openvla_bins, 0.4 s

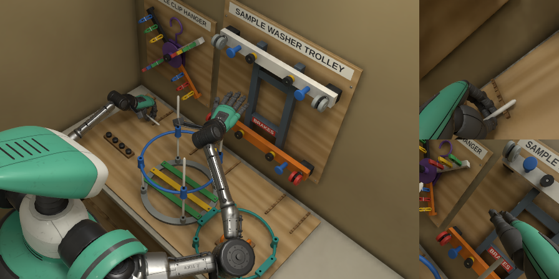R 45 -50 1452, 14 29 95, 38 -90 21, 29, tips 55 104 75, 27 143 97, 4 153 102, -17 145 98, -40 122 85. L -246 -91 1881, 6 58 82, -69 61 -38, 2, tips 15 -38 123, 23 -55 125, 5 -55 125, -10 -41 57, -22 -41 52. Base. Camera 2204, 6 -66 -75

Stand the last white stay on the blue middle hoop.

119 131 119 127 117 118 78 128 128 128 128 128 128 128 128 128 128 128 128 128 128 128 129 118 98 120 136 125 0 128 128 128 128 128 128 128 128 128 127 127 128 128 128 128 128 128 128
